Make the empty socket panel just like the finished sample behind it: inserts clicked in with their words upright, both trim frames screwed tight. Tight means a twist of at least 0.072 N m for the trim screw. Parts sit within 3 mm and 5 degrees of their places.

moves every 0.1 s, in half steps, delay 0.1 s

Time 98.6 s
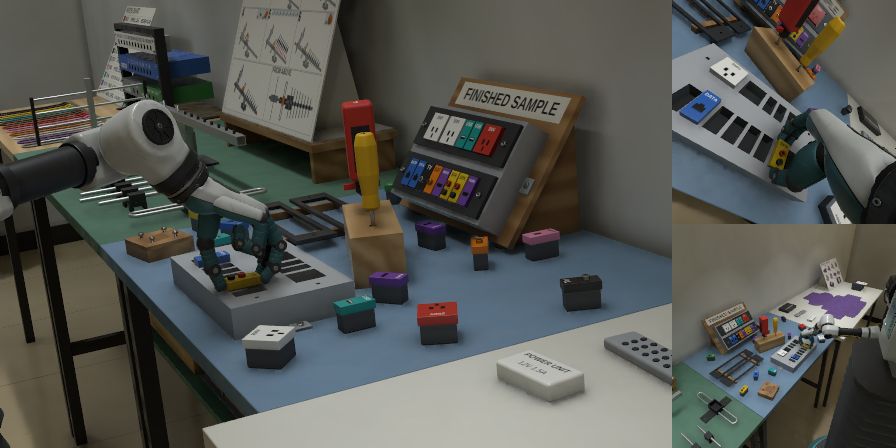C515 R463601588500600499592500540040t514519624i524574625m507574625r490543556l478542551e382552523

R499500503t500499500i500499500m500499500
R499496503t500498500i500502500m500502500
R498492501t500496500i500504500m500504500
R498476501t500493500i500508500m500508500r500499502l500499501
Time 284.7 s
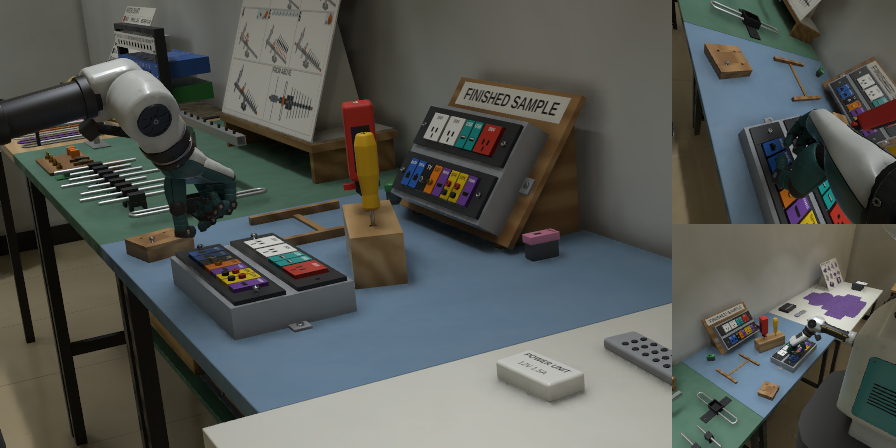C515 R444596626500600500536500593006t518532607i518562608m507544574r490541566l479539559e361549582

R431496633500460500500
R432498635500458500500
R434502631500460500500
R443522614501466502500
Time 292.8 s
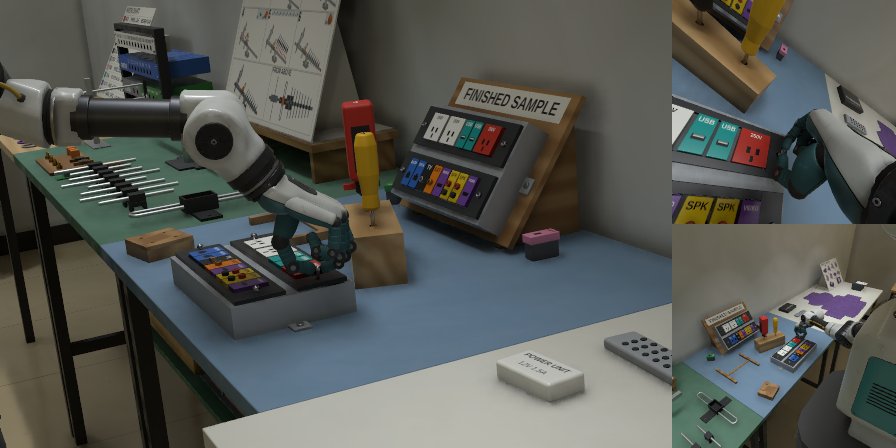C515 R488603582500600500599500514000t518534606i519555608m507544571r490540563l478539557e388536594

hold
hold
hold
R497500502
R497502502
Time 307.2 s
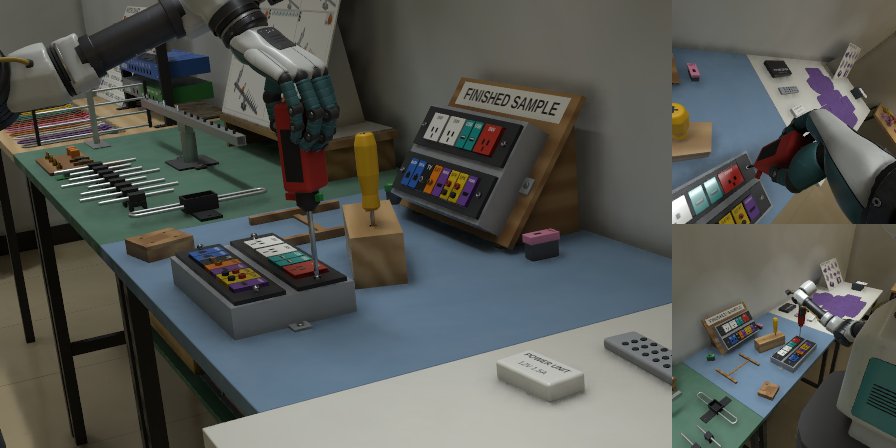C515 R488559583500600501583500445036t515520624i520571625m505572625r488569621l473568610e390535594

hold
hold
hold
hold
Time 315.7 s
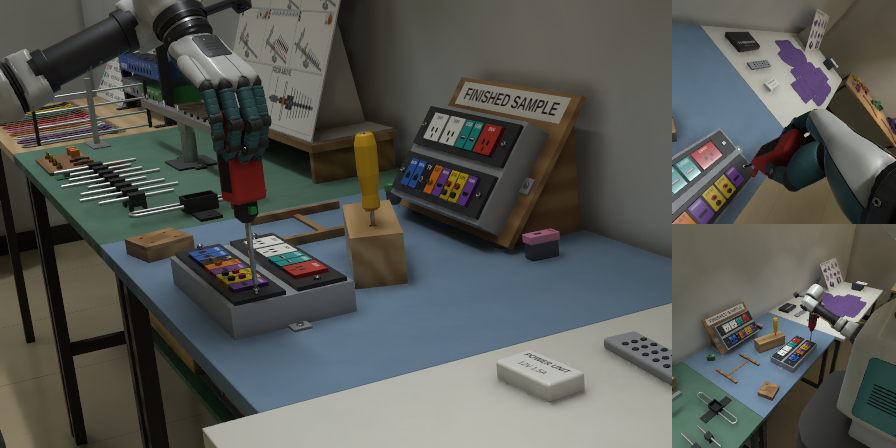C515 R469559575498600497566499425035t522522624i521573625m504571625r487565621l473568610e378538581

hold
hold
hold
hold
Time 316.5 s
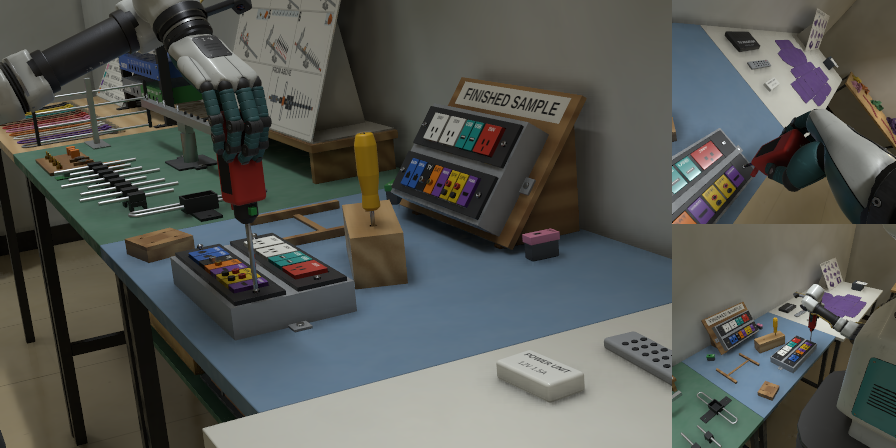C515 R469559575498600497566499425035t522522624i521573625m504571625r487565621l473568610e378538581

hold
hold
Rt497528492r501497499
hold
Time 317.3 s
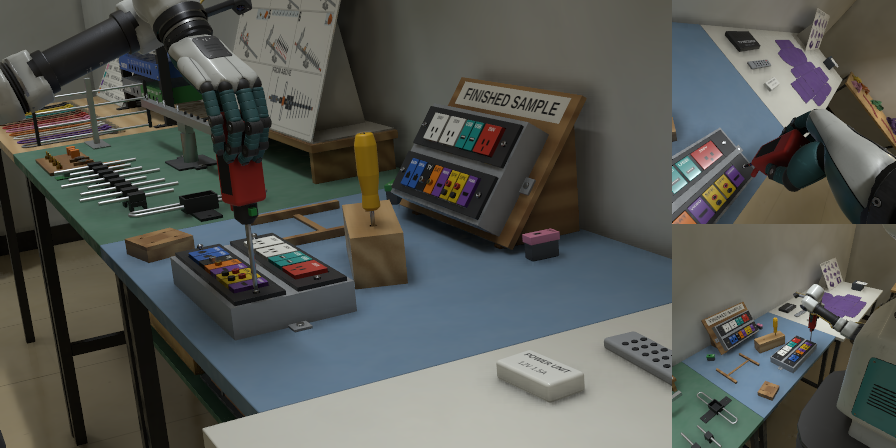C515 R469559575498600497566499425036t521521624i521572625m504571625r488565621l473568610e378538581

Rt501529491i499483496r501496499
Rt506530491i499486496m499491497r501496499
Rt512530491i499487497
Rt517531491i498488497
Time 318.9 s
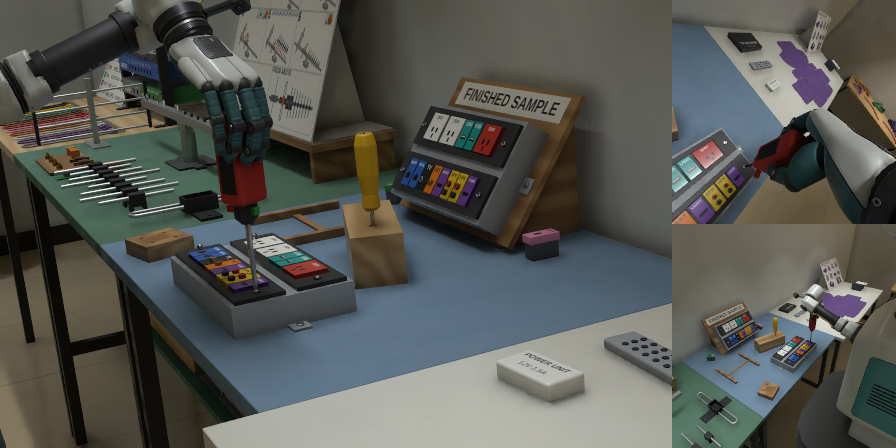C515 R469559576498600497568499427037t516521624i522571625m504574626r487564620l473568610e378538581

Rt513528491i498485496r500499500
hold
Rt513527492m499489497
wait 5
Rt514529491i498485496m499488496
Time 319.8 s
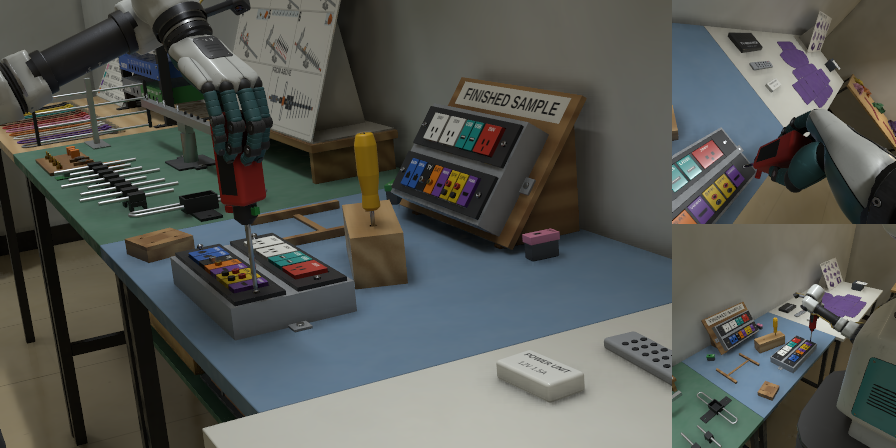C515 R469559576498600497568499427037t516521624i522571625m504574625r487564621l473568610e378538581

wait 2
R496502500501490502500
R496496500501476502500
R494494501499472503500t513530490i498484496
R495492503498476501500t511530490i498483496r500502501
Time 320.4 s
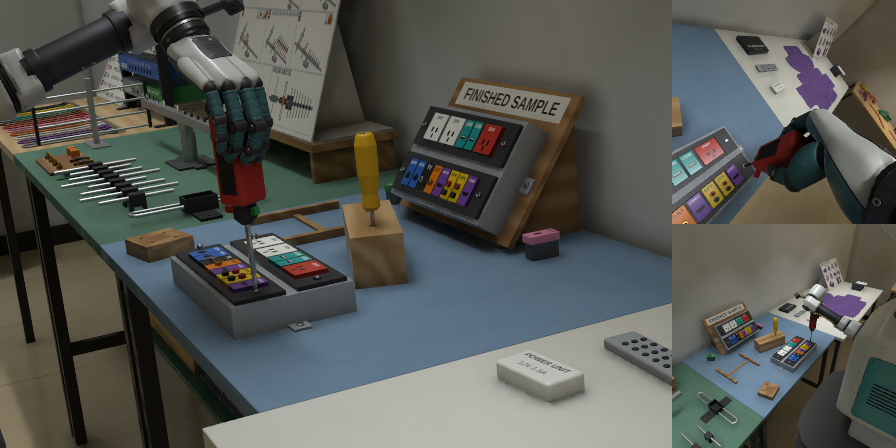C515 R469559575498600497576500435036t520521624i521572625m503572625r487562620l473568610e375535574

R497486502500480500500i499482495m500490497
R498480504500486500500i499481495r500504501
R499478503499488498500t507527491r500505501
R498478504499488498500t505526492r500504501
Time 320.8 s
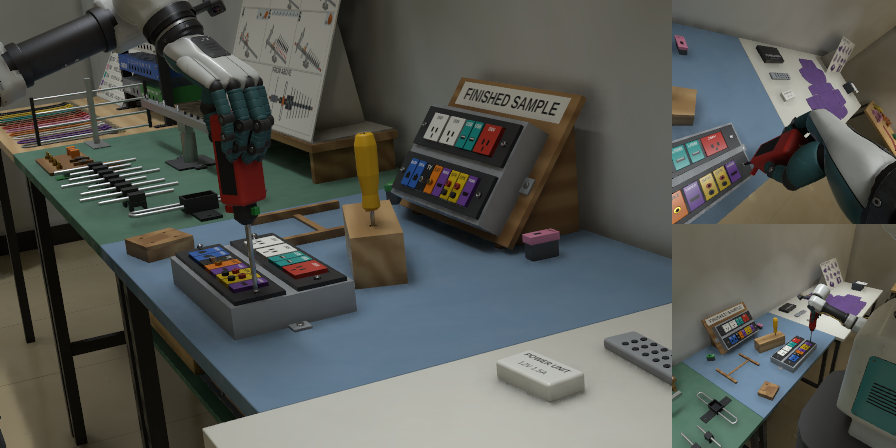C515 R468559575497600496584501447035t525523624i520574626m502572625r487562621l473568610e373532569

R498478504501488497500t504524492i500481495m501492497r500502500
R498478504502488499500t502522493i500483496m501493498r501497499
Rt491521494i501485496m502494498
R495486503500498500500t488519495i501485497r500499500
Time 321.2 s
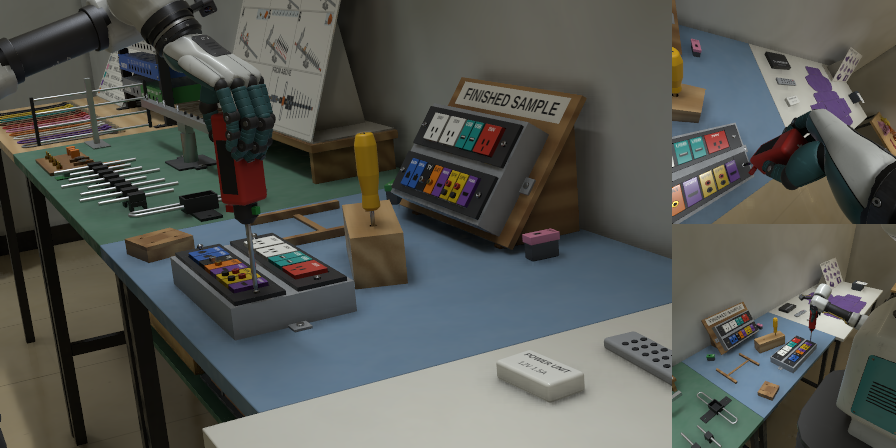C515 R469557576499600496589499455034t529523624i520573626m503570625r488564621l473568610e372528565

R496500500t489521494i501484496r500499500
Rt496526492i500484496m501493498
Rt501529491i499484496
Rt502530490m500491497r500496499
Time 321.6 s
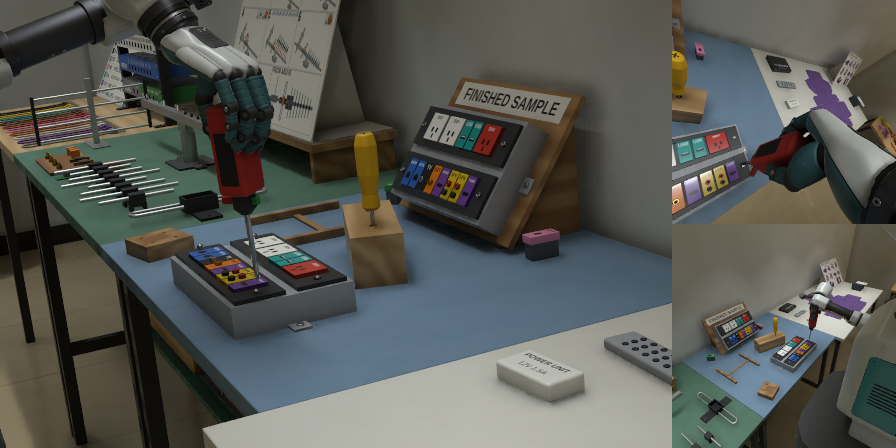C515 R468557576499600496589500455036t520521624i521572625m504571625r487566621l473568610e371528565

Ri499483496
Rt501530491
Rt500529491
hold
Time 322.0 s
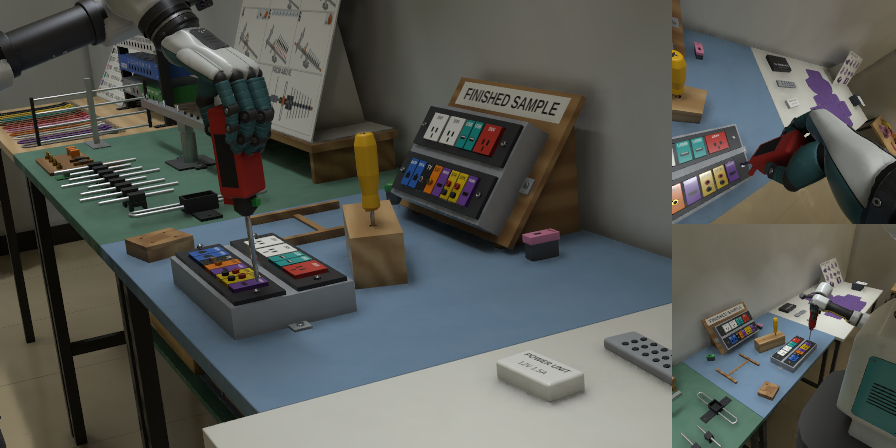C515 R468557576498600496589500455035t524522624i520573626m503571625r487565621l473568610e371528565

R499494503t500527492m501492498
Rt500526493i500483496m501493498
Rt500525493
R494488509t499524493i500484496r501499500
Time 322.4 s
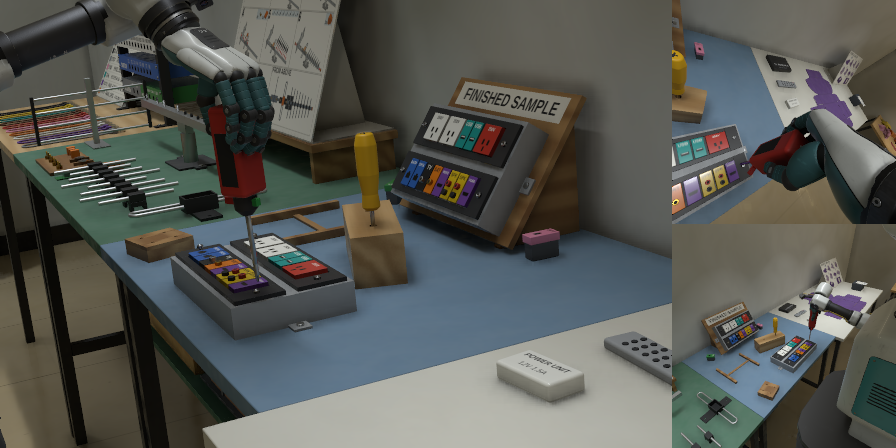C515 R468557576498600496589500455035t525522624i520573626m504571625r487564621l473568610e372528565

R488478523t499523494m500494498
R476474549498502501500t498522494i500485497
R464480583498506501500t499522494
R456490609498506501500
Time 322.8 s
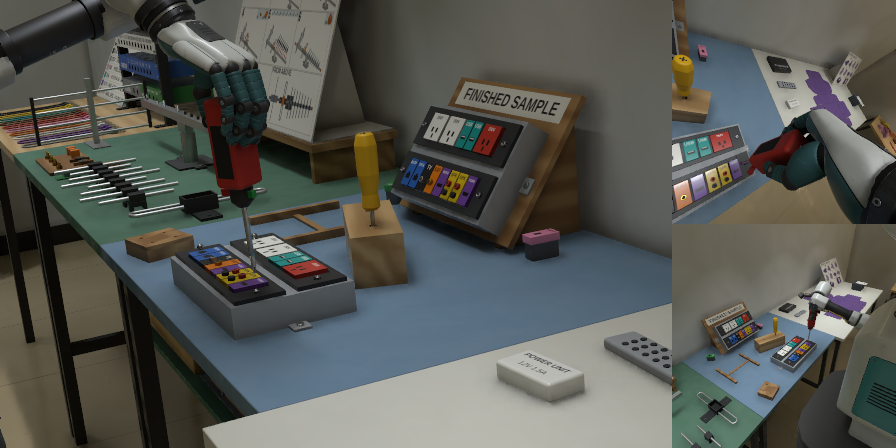C515 R465554582498600496589500454035t526522624i521573626m503571625r488564621l473568610e372534571

R450494622497506502500t499523494i499484496
R447496628497508502500
R447496628497508502500
R447496625498508504500
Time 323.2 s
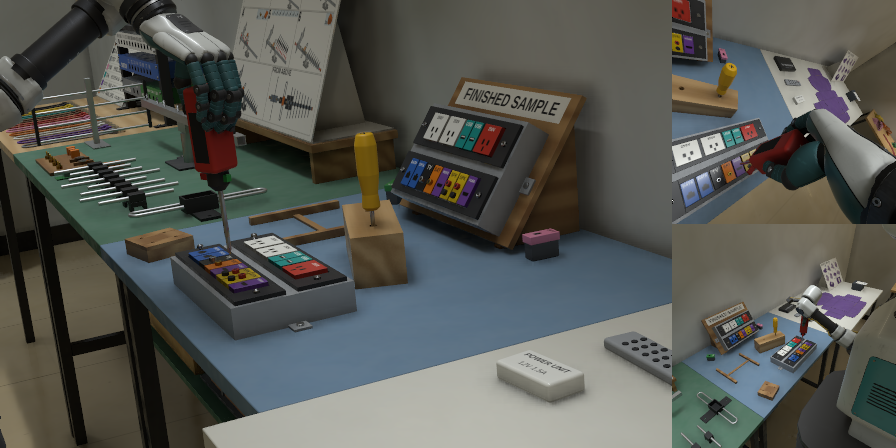C515 R457553602498600494586499450035t527522624i520573626m503571625r488564621l473568610e373548593

R448496615498506504500
R456498597498504501500
R469502568498504501500
R482502536
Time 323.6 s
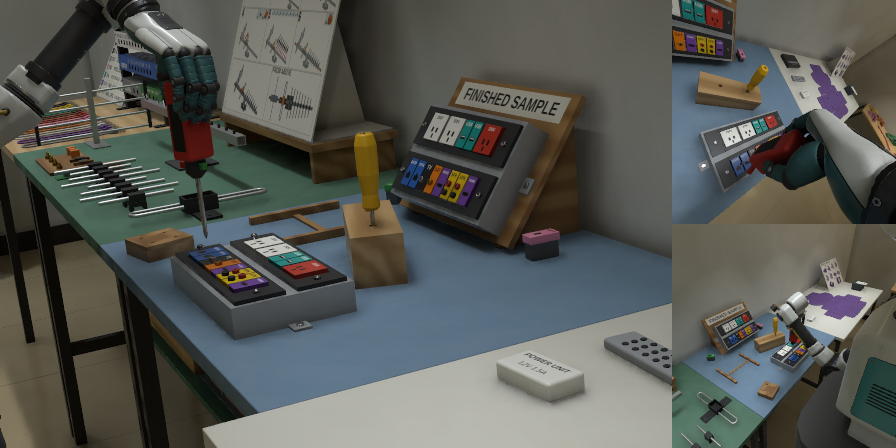C515 R446554627496600493584499446034t527522624i520573626m503570625r488564621l473568610e367556631

R490500515
hold
hold
hold
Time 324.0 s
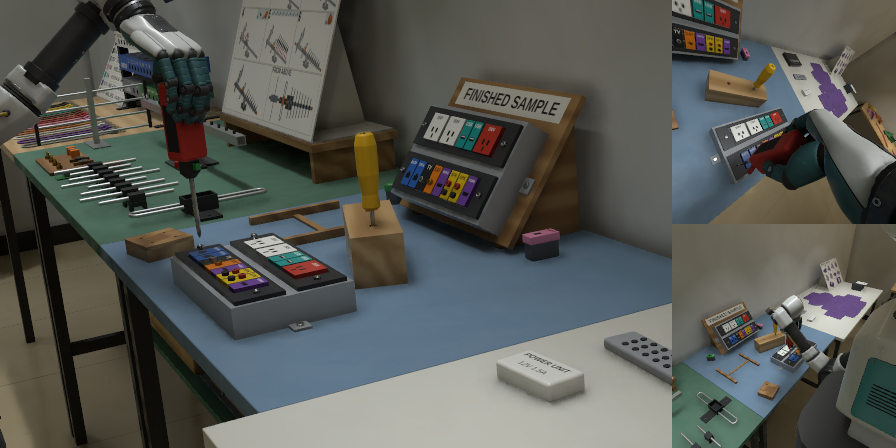C515 R445555630495600492583500445034t527522624i520573626m503570625r488564621l473568610e366556634

R498494504
hold
hold
R499494503
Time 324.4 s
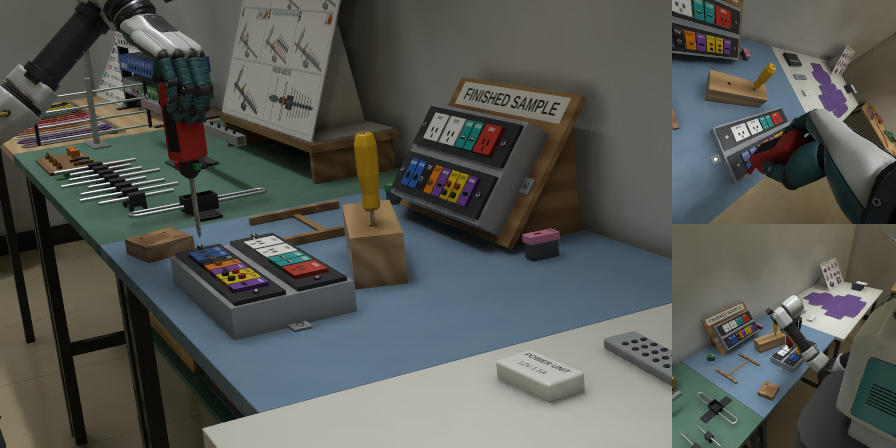C515 R445555630495600492583500445034t527522624i520573626m503570625r488564621l473568610e366556634

hold
hold
Rt499522494r500499499
hold
R496496500
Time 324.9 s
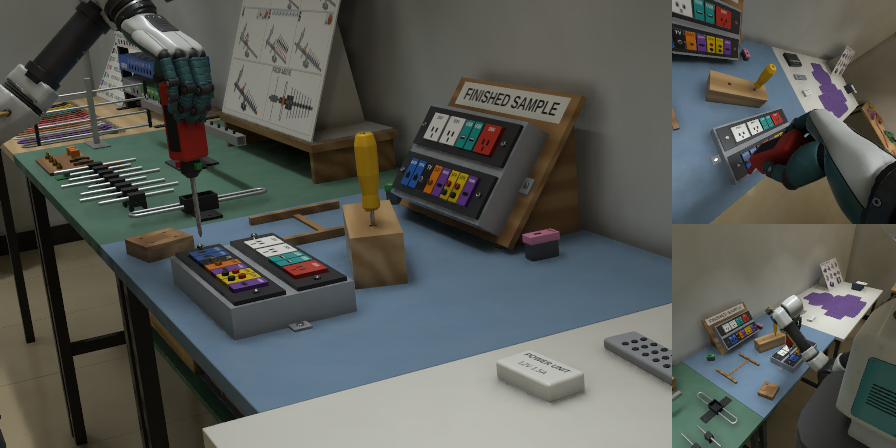C515 R445555630495600492583500445034t527522624i520573626m503570625r488564621l473568610e366555634

R493502500
R492510498
R493512500
R496510500
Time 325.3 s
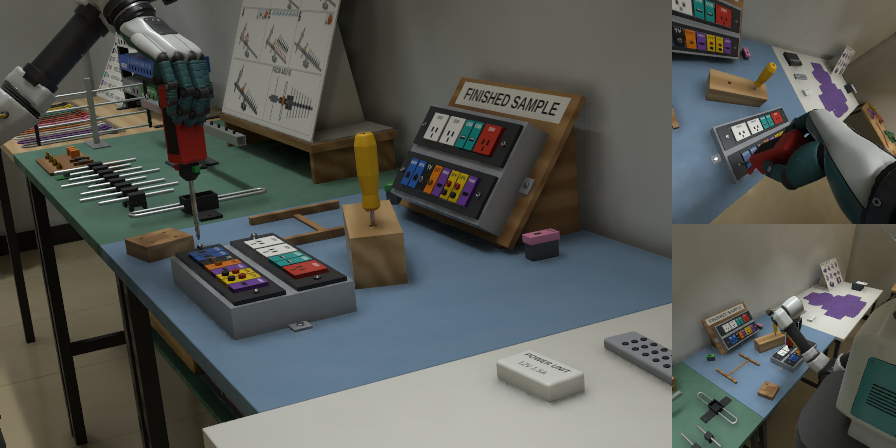C515 R445556630495600492583500445034t527522624i520573626m503570625r488563621l473568610e364556633

R497508502
R497510502t499523493i501484496r500498500
R498516501
R498520501t498525493i501483496m500494498
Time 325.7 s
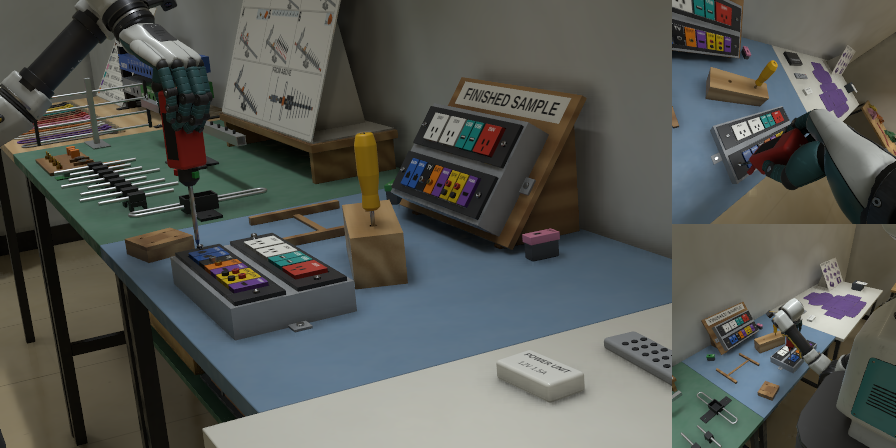C515 R444558630496600492583499445034t528523624i520573626m503570625r488563621l473568610e363557633

Rt497528491i500480495m500493498r500501500
Rt497530490i500478494m501492497
Rt491531490
R497518502t491530490r500498500
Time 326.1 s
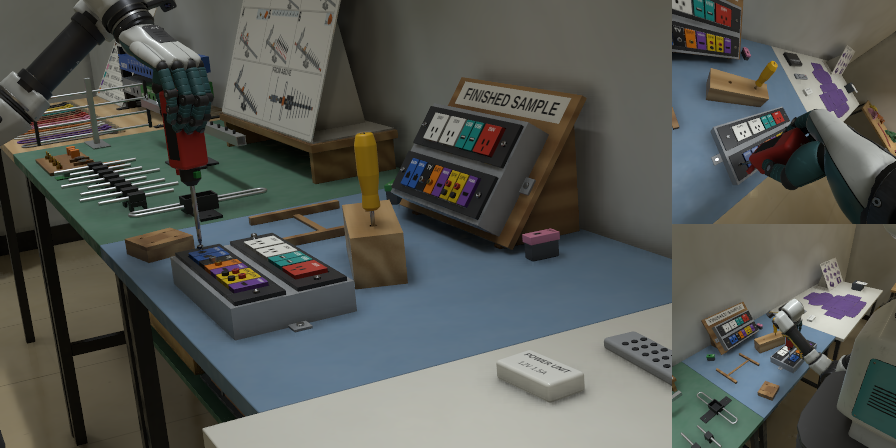C515 R445558630497600493583498445033t529524623i520574625m503570625r488563621l473568610e363557632

Ri500479495m501492498
hold
Rt497530490i500480495r500498499
hold
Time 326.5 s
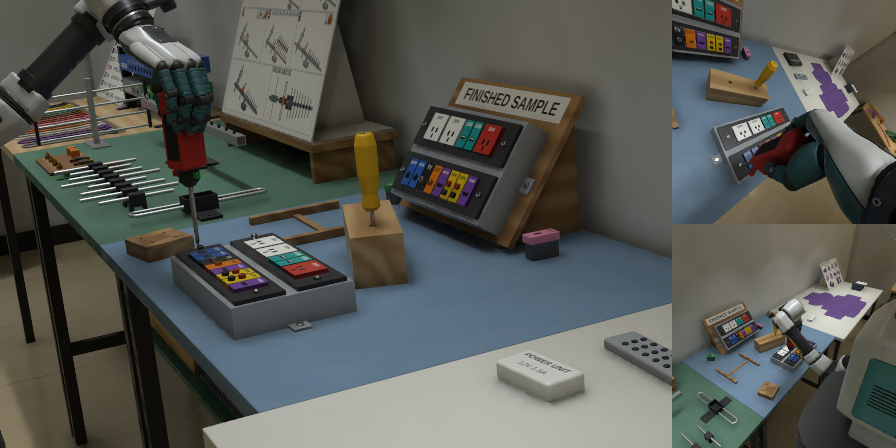C515 R445558630497600493583499445035t524523624i520573625m503571625r487565621l473568610e363557632

hold
Rt499529490i500481495r501497499
hold
hold
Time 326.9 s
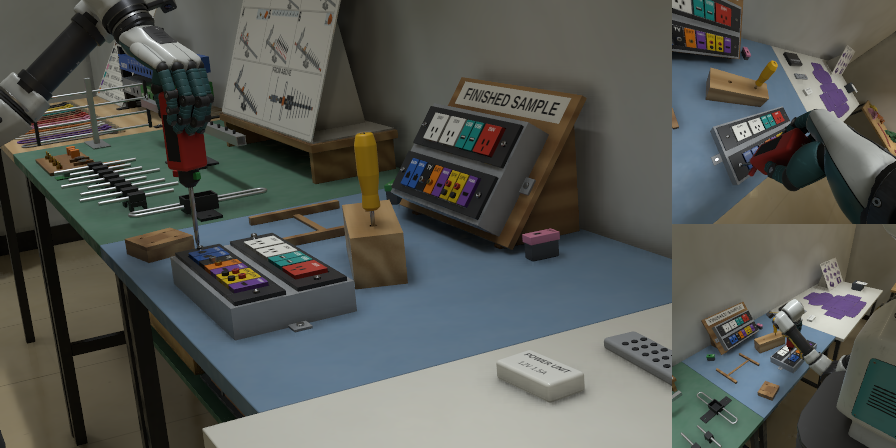C515 R445558630497600493583499445034t525523624i521573625m503571625r487565621l473568610e363557632

Rt499530490i500480495
Rt499531489i500479495r500497499
hold
hold
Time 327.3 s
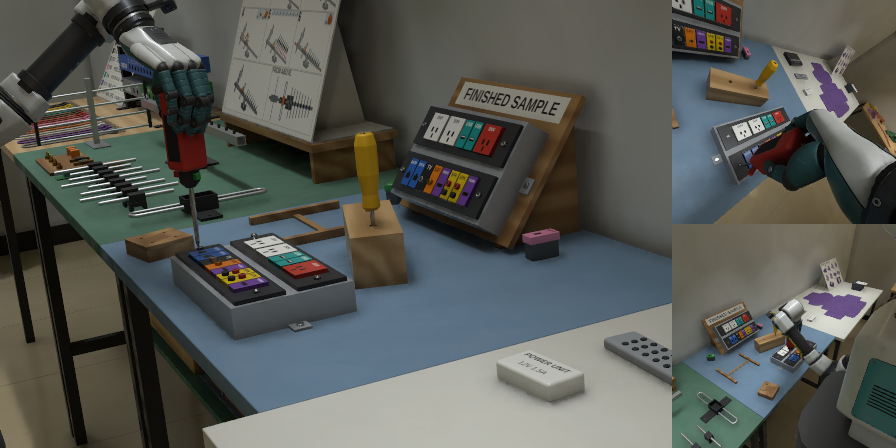C515 R445558630497600493583499445034t526523623i521574625m503571625r487564621l473568610e363557632

hold
Rt499531490
hold
Rt499529490
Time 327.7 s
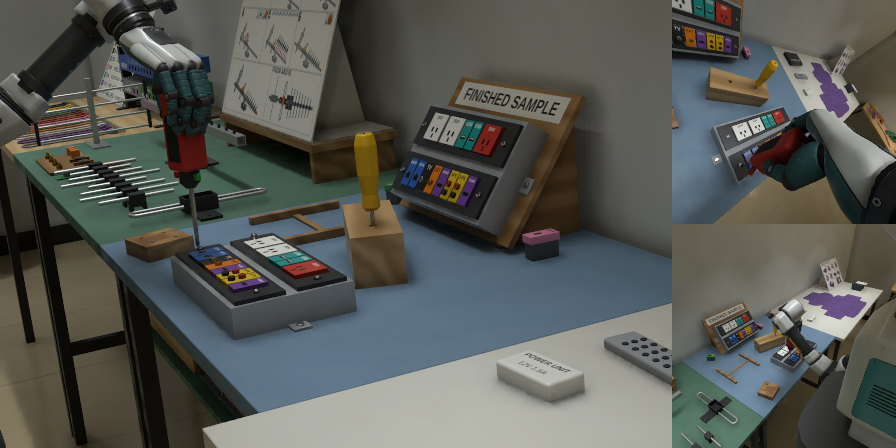C515 R445559630497600493583499445034t527524623i521574625m503571625r487563621l473568610e363557632

hold
Rt498528491i499480495r500499500
hold
hold
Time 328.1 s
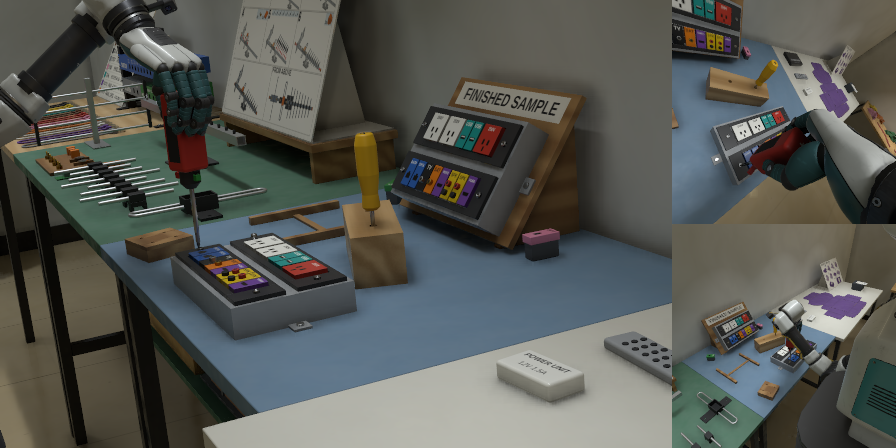C515 R445559630497600493583498445034t528523623i520574625m503570625r487563620l473568610e363557632

Rt498527492m500492498r500501500
hold
hold
Rm501493498r501499500
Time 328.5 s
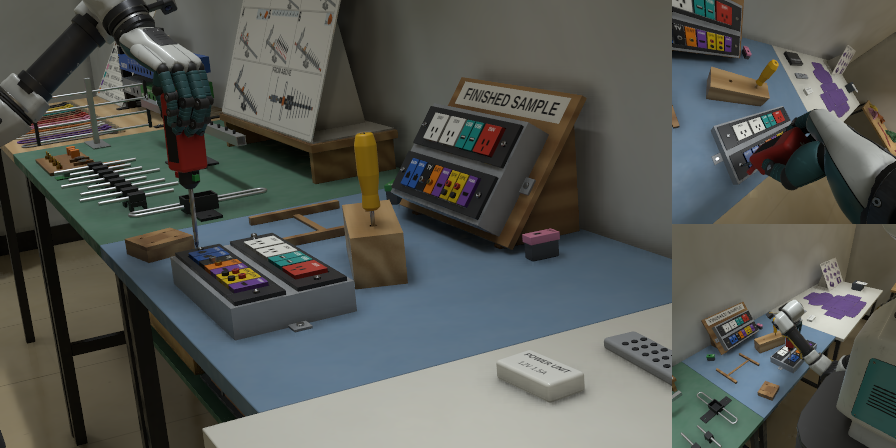C515 R445559630497600493583499445033t529524623i519574625m503570625r487563621l473568610e363557632

hold
Rt496526492
hold
Rr499500500
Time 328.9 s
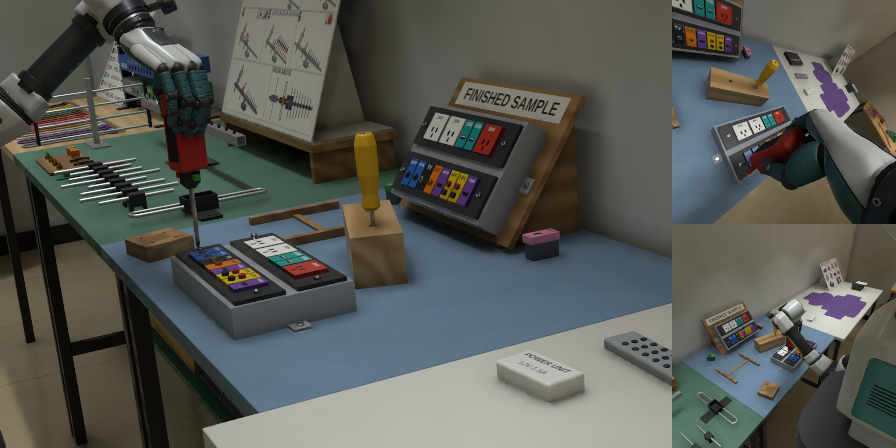C515 R445559630497600493583499445033t530524623i519574625m503570625r488563621l473568610e363557632

hold
Rt495526492
Rr501500500
hold
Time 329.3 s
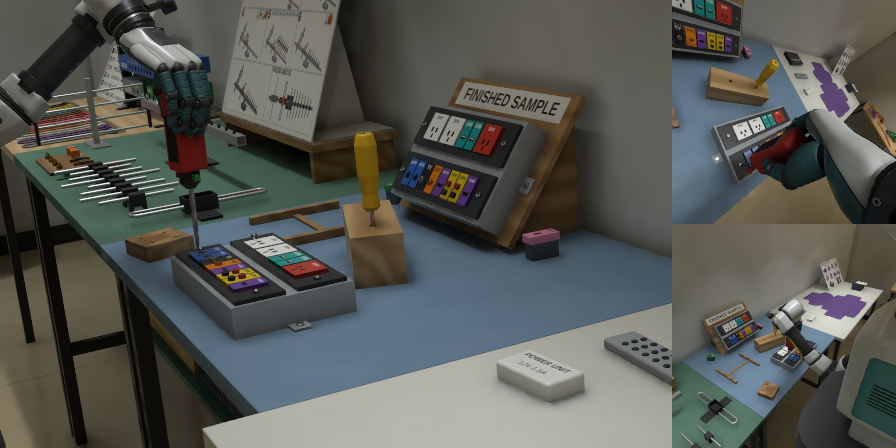C515 R445559630497600493583499445033t529524623i519574625m503570625r487563621l473568610e363557632

hold
hold
hold
hold
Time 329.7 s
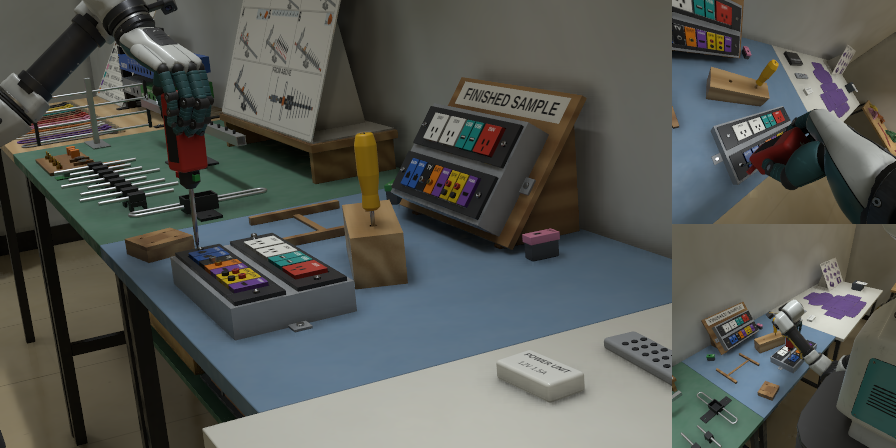C515 R445559630497600493583499445033t529524623i519574625m503570625r488563621l473568610e363557632

hold
hold
hold
R497508502
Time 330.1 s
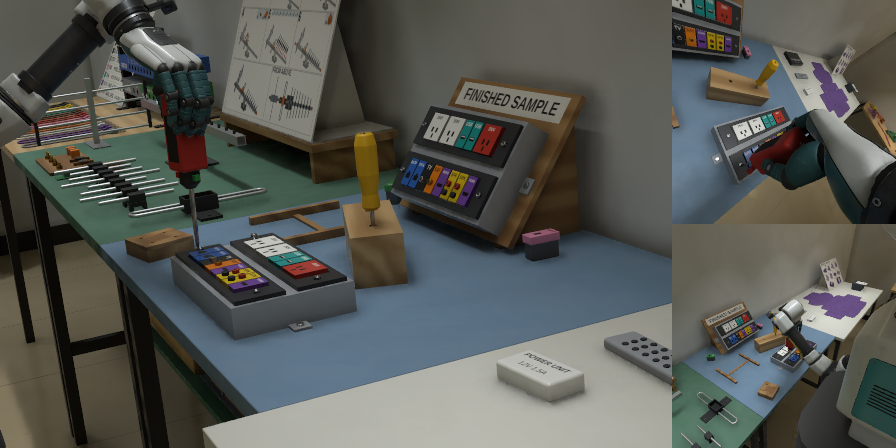C515 R445559630497600493583499445033t529524623i519574625m503570625r488563621l473568610e363557632

R497506502
R497500502
R497496502
R497494502
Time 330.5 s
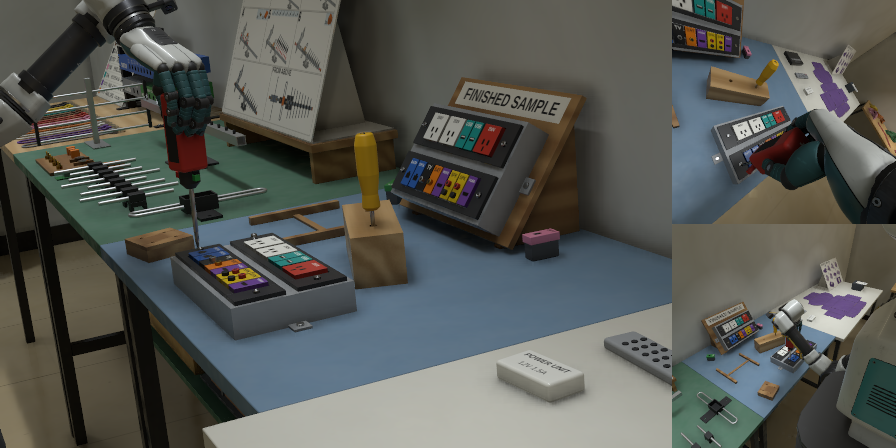C515 R444559630496600493583499445033t529524623i519574625m503570625r488563621l473568610e363557633

R497492502
R498492501
R498492501t495525493i502481496r499499500
hold
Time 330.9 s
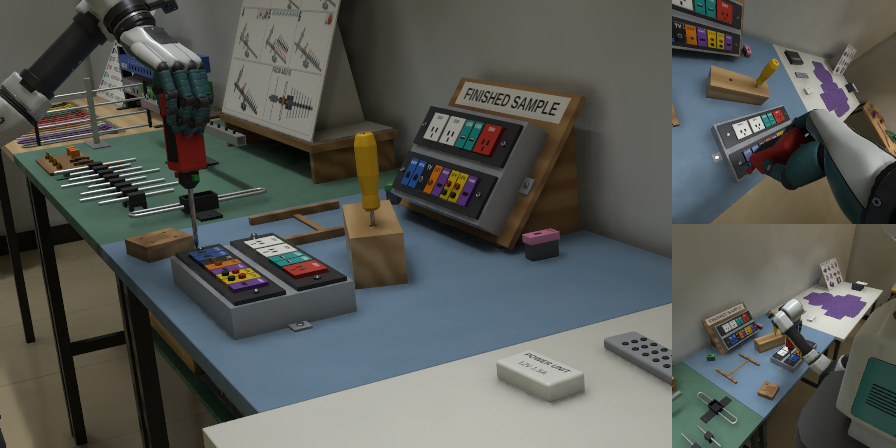C515 R444558630495600492583500445033t529524623i519574625m503570625r488563621l473568610e363557633

hold
Rt497524493i500482496m500493498r500501500
Rt497523494i499484497m500494498
R498488501t498522494
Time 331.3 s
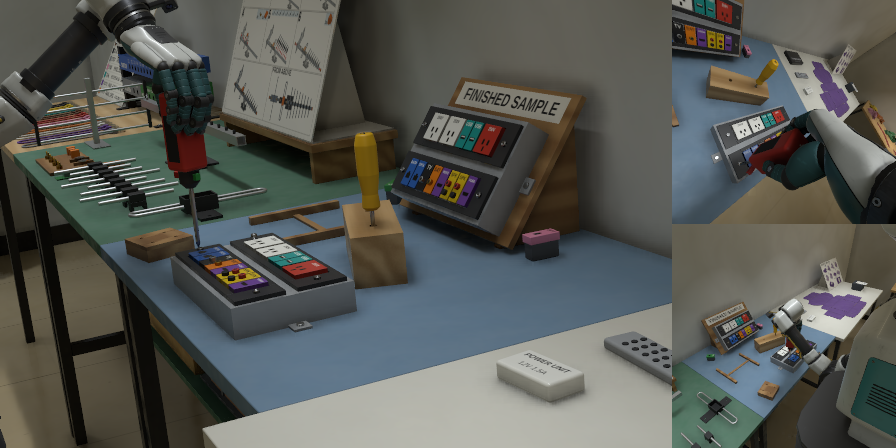C515 R444558630495600492583500445034t527523624i522574626m503570625r487564621l473568610e363557633

R498480501i499485497r501500500
R498474501500500500500t498520495
R498476501m500495498r500499500
R498484501
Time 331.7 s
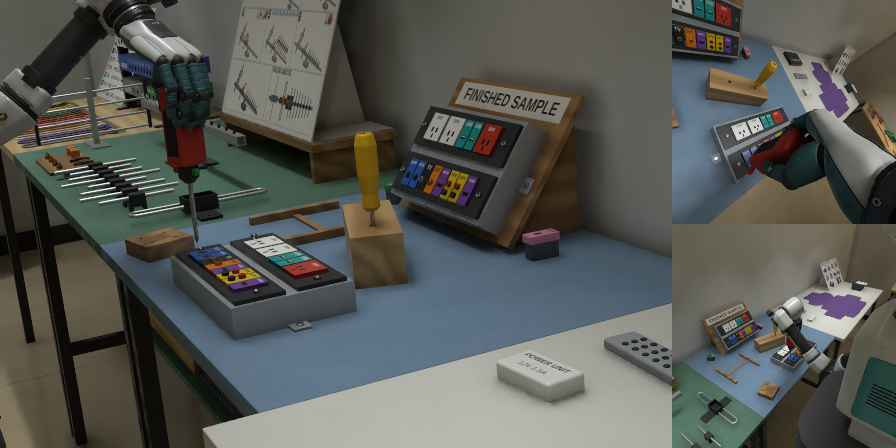C515 R445556630495600492583500445034t527523624i520574626m503570625r488564621l473568610e365556633

hold
Rt499521494m501494498r500501500
hold
Rt499522494i500484496
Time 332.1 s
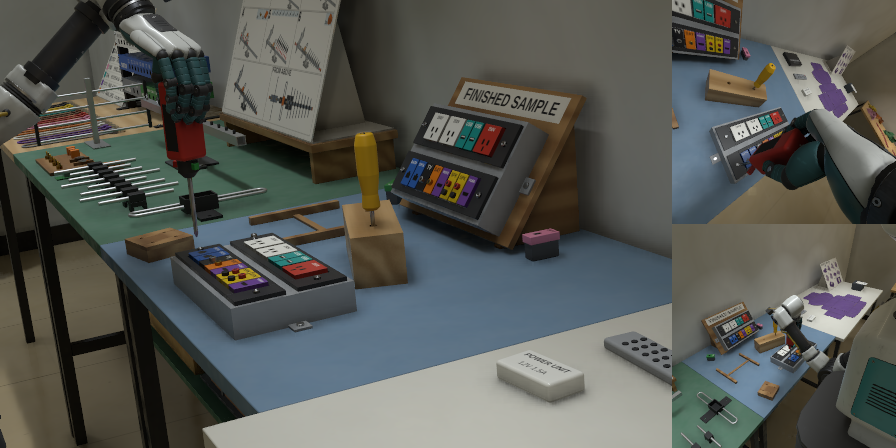C515 R445554630495600492583500445034t528523624i520574626m503570625r487564621l473568610e366556634

Rt499523493i500483496r500499500
R497496502t499524493r500498500
R498506501m500493498
R501518502r500501500
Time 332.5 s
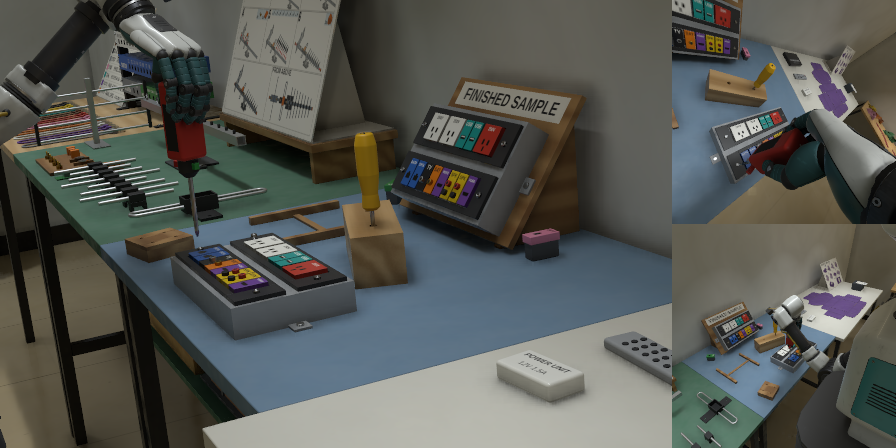C515 R445554630495600492583500445034t528523624i520574626m503570625r487564621l473568610e366556634

R501520502m500494498r500502500
R498514501
R498508501t498522494i500484496m501495498r500499500
R498506501
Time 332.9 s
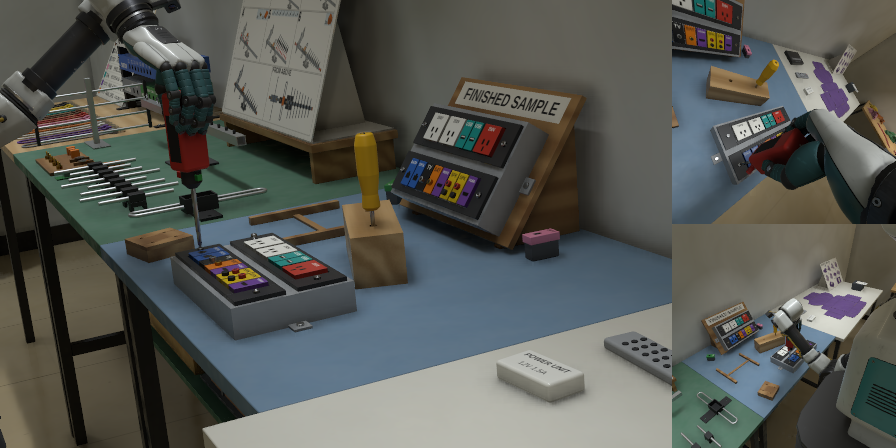C515 R445559630495600492583500445034t529523624i520573626m502570625r487565621l473568610e364557633

R497508502
R496510500
Rt498524493i500483496m500494498r500501500
Rt498526492i500482496
